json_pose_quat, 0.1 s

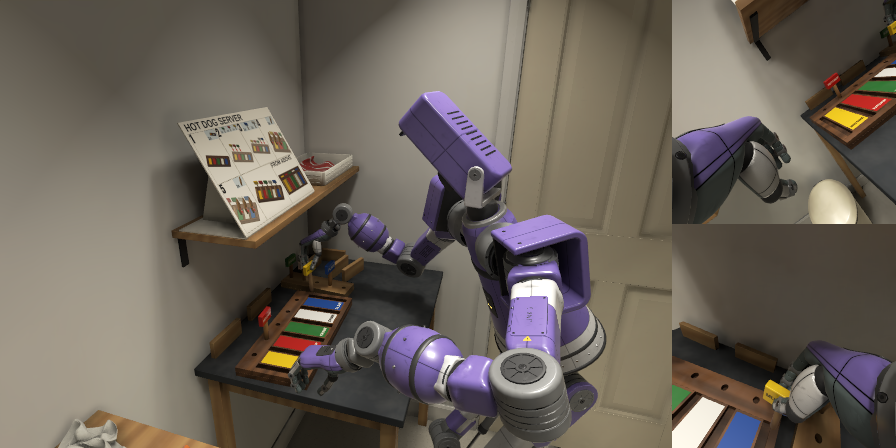R 487 -459 141, 14 30 -94, 90 -43 0, 8, tips 16 34 124, 19 58 126, 4 56 125, -12 53 121. L 505 147 142, 22 -13 -97, -84 48 -26, 25, tips 15 -27 124, 21 -67 125, 4 -67 126, -13 -67 122. Base. Camera 523 907 792, -9 -94 -34, -99 11 -2
{"right": {"position": [0.487, -0.459, 0.141], "rotation": [0.091, -0.832, -0.528, -0.142], "gripper": 0.008, "thumb": [0.016, 0.034, 0.124], "index": [0.019, 0.058, 0.126], "middle": [0.004, 0.056, 0.125], "ring": [-0.012, 0.053, 0.121]}, "left": {"position": [0.505, 0.147, 0.142], "rotation": [0.063, -0.495, 0.859, -0.114], "gripper": 0.025, "thumb": [0.015, -0.027, 0.124], "index": [0.021, -0.067, 0.125], "middle": [0.004, -0.067, 0.126], "ring": [-0.013, -0.067, 0.122]}, "base": [0.000, 0.000, 0.000]}

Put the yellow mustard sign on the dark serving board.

{"right": {"position": [0.497, -0.428, 0.142], "rotation": [0.093, -0.827, -0.535, -0.144], "gripper": 0.000, "thumb": [0.017, 0.063, 0.111], "index": [0.019, 0.036, 0.116], "middle": [0.004, 0.050, 0.122], "ring": [-0.012, 0.051, 0.121]}, "left": {"index": [0.021, -0.066, 0.125], "middle": [0.004, -0.066, 0.125]}}
